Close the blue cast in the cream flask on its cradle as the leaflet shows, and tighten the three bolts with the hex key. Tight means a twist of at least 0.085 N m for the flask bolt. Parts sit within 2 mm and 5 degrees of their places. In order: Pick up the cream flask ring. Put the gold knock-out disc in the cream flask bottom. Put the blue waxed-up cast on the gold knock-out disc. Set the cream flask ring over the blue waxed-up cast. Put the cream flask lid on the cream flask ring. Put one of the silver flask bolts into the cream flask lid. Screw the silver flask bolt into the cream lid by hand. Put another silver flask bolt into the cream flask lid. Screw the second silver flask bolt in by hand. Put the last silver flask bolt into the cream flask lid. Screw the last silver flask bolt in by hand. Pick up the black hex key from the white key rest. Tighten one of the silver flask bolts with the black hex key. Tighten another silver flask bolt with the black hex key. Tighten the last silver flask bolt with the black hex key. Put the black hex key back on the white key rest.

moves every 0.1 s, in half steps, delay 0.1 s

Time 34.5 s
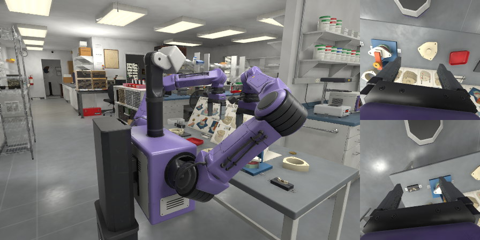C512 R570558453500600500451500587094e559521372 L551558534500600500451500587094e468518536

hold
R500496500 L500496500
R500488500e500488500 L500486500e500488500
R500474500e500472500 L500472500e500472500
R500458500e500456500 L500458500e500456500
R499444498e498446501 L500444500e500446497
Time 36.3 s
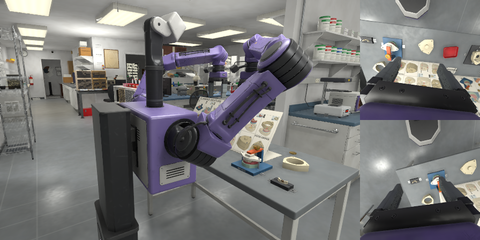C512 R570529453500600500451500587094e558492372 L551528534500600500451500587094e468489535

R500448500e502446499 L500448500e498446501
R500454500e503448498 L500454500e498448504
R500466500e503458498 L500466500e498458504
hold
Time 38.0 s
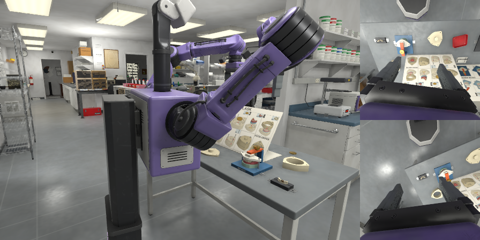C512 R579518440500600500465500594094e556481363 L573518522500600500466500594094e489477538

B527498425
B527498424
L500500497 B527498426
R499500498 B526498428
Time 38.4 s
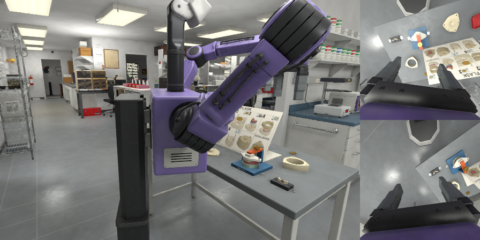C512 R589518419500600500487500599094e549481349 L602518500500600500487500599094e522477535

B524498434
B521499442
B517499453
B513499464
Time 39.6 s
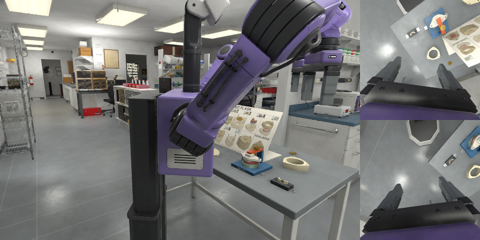C512 R594518394500600500512500599094e537480335 L626518470500600500512500599094e561477521

hold
L498500501
hold
hold
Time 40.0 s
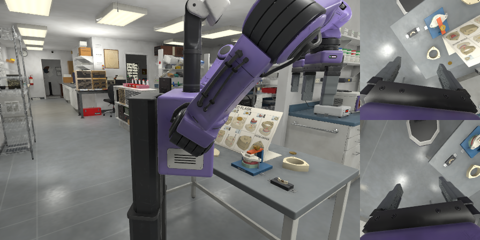C512 R594518394500600500512500599094e537480335 L626518470500600500512500599094e561477521

hold
L506516505500514500460
L514534509500530500460
L526562518500556500460
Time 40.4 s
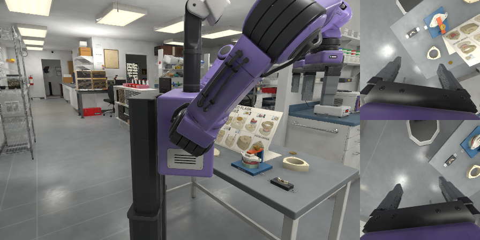C512 R594518394500600500512500599094e537480335 L627519470500600500516500599079e561478521

L537586525500576500488
L546606531500592500500e552574546
L550614533500602500500e555584546
L551618534500604500500e551590541
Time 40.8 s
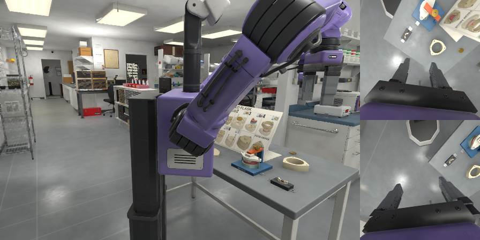C512 R594518394500600500512500599094e537480335 L633533474500600500555500583052e567485526

L551616534499606498500e547588535
L548618534499606498500e540588530
L548616534499606498500e535586523
L550618533499606498500e533586517
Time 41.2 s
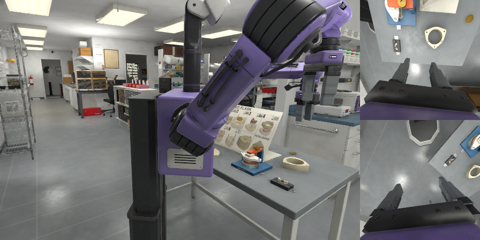C512 R594518394500600500512500599094e537480335 L641552480500600500593500537052e576500532

L551618534500606500500e530584510
L551618534500606497500e528582507
L551620534500606497500e526580501
L551618534500606497500e522576496
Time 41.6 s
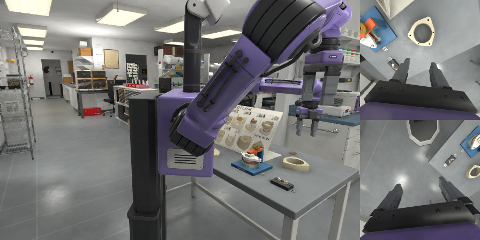C512 R594518394500600500512500599094e537481335 L649571485499600500598501478052e581514534

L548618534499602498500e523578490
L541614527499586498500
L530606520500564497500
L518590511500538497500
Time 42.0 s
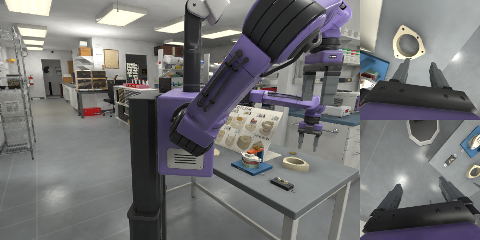C512 R594518394500600500512500599094e537480335 L657590490499600500572500431052e585526533

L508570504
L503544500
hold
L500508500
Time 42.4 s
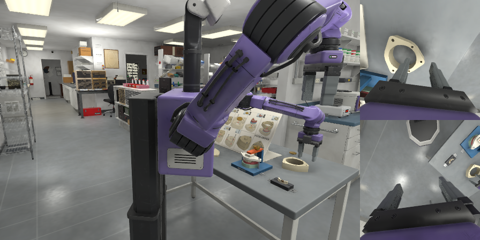C512 R594518394500600500512500599094e537480335 L659602491500600500563500423052e586532531

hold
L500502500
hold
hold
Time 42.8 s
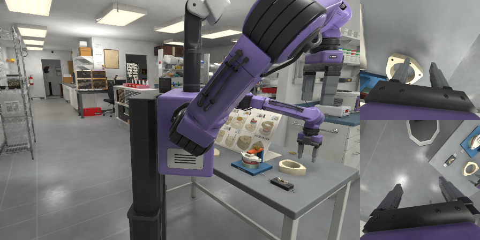C512 R594518394500600500512500599094e537480335 L659602491500600500564500423052e586532531

hold
L491498492500498500500
L481498482500494500500
L469498469500490500500
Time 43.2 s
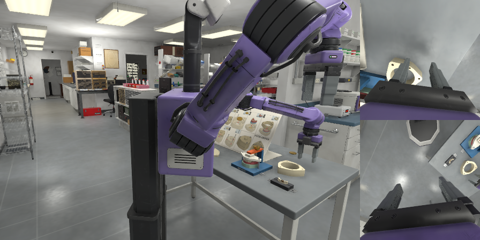C512 R594518394500600500512500599094e537480335 L658602491500600500564500423052e586532531

L463500461500486500500
L463500461500486500500e498500507
L469500469e498498504
L480500480500494503500e498498501
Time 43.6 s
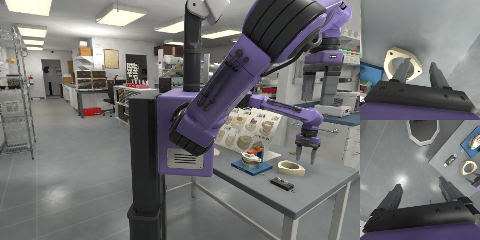C512 R594518394500600500512500599094e537480335 L652602485501600500569500428052e585531533

L489500488
hold
L498500497500498500500
hold
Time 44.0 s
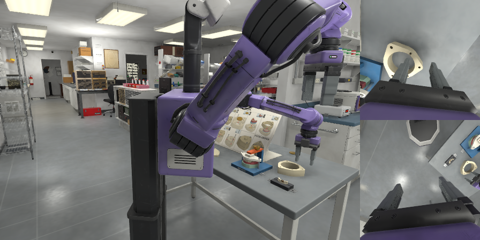C512 R594518394500600500512500599094e537481335 L650602483500600500571500429052e585531533

hold
hold
L492500493
L484500485
L476500478
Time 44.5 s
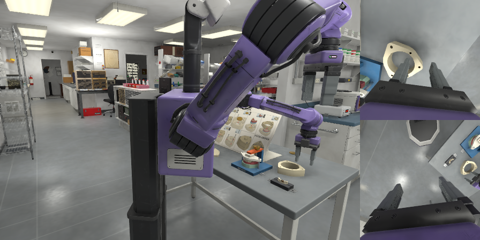C512 R594518394500600500512500599094e537481335 L650602483500600500571500430052e585531533

L476500478500498500500
L482500483
L490500490
hold
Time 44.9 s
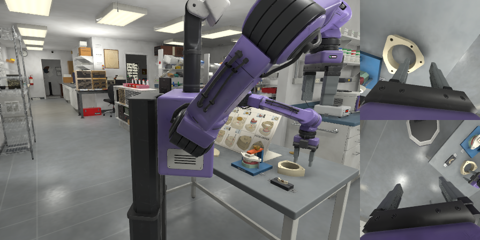C512 R594518394500600500512500599094e537481335 L647602479500600500572500430052e585530533

hold
hold
L499512498
L499526498
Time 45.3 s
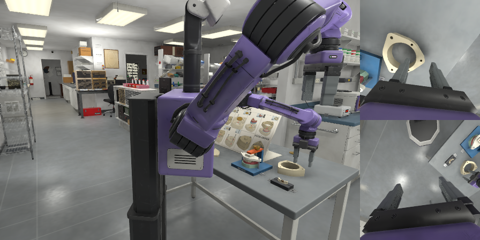C512 R594518394500600500512500599094e537481335 L646602479500600500572500430052e585530533

L499540498e502522499
L499546498500502500500
L499548498
L500544500
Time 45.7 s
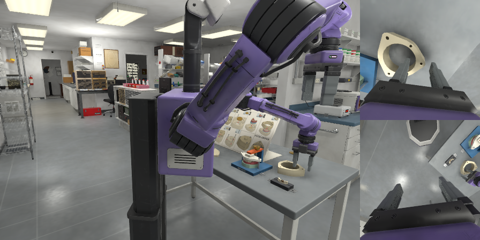C512 R594518394500600500512500599094e537480335 L646609479500600500571500430052e585532533

L500530500
hold
hold
hold
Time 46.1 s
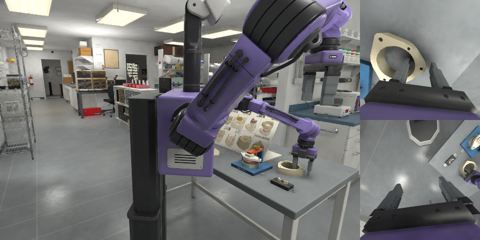C512 R594518394500600500512500599094e537480335 L646613478500600500571500430052e586535532

hold
L498500501500500500460
L500500500500500500460
L500500500500500500466
hold
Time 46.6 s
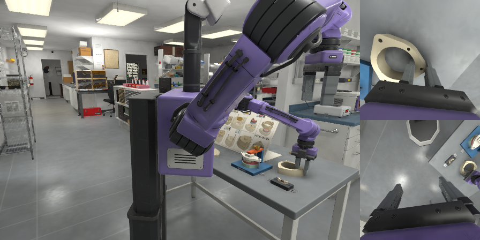C512 R594518394500600500512500599094e537480335 L646614479500600500571500430028e586535532

L500488500
L500470500
L500446500
L499426498e493474510
L499410498
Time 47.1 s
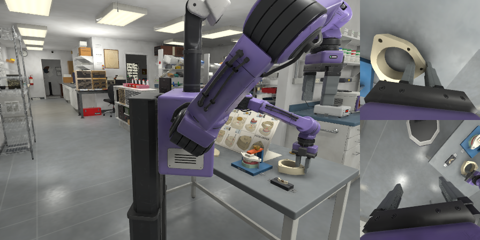C512 R594518394500600500512500599094e537480335 L646610479500600500571500430027e585533533

L499398498
L500388497
L502376496
L498368497501498502500e490444497
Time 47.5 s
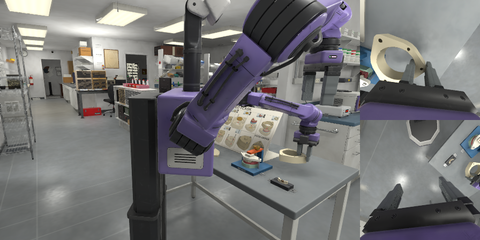C512 R594518394500600500512500599094e537480335 L646594478500600500571500430027e584527534

L488364501501494502500e485448504
L467372510500486500500
L444382522500478500500
L421404535501470502500
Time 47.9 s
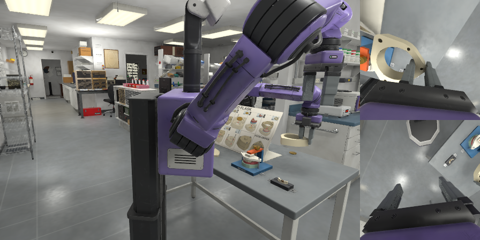C512 R594518394500600500512500599094e537481335 L645573478500600500573500432027e582518535

L401428545501464502500
L386452551500458503500
L378470555500454503500e415502580
L377480556501454504500
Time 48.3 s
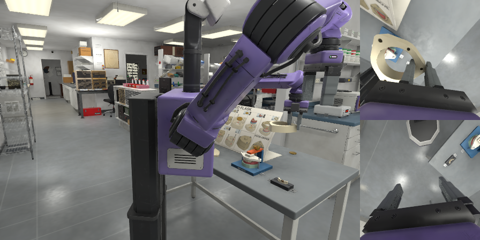C512 R594518394500600500512500599094e537480335 L630560485502600500585499447027e571511545

L379486556501456504500
L392488549502460503500
L410492540502468503500
L437494526502476503500
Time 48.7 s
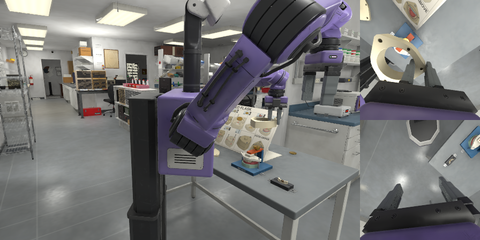C512 R594518394500600500512500599094e537481335 L611557494501600499595499470027e557515558

L464496515
L485498506500494503500
hold
hold
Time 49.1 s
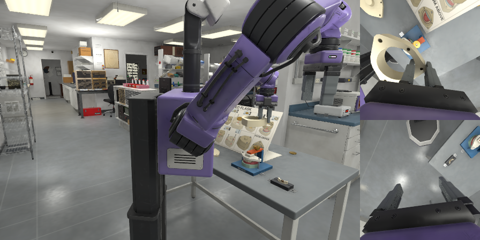C512 R594518394500600500512500599094e537480335 L603556498500600500598500480027e551517561

hold
hold
B500500504
B501500510
B502500518
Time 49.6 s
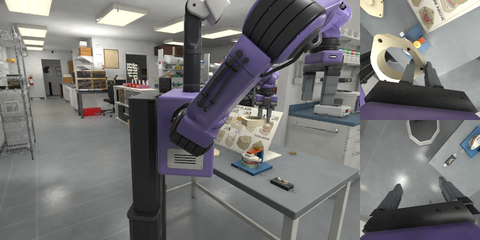C512 R594518394500600500512500599094e537480335 L603556498500600500598500480027e550517562

B502500525
B503500532
R500500503 B504500539
L498498501 B504500545
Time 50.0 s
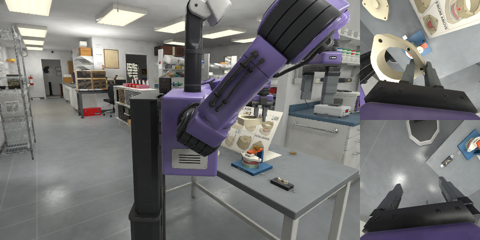C512 R598518401500600500505500600094e545480338 L600556505500600500599500487027e542517565

B505500551
B505500557
L498500501 B506500562
B506500567
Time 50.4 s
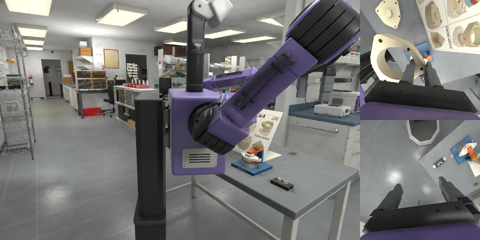C512 R604518416500600500490500599094e562480346 L590556520500600500600500502027e525517570

B507500571
B507501576
R498500501 L497498500 B507501579
B507501581
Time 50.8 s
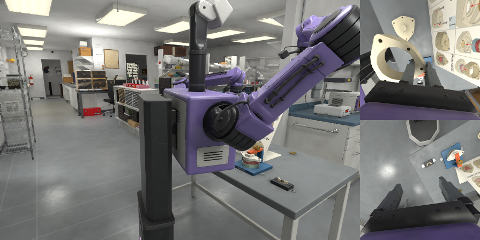C512 R609518439500600500469500595094e582480362 L574556537500600500597500523027e499518573

B508501582
B508501584
B508501585
B508501586
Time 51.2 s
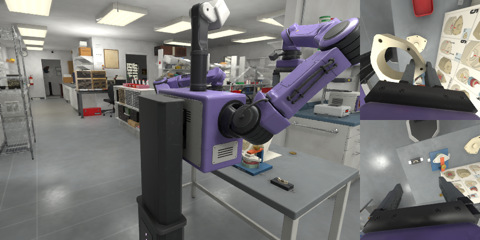C512 R609518467500600500447500585094e602480385 L550556553500600500589500546027e469518569

B508501585
B508501584
B508501582
B507501580
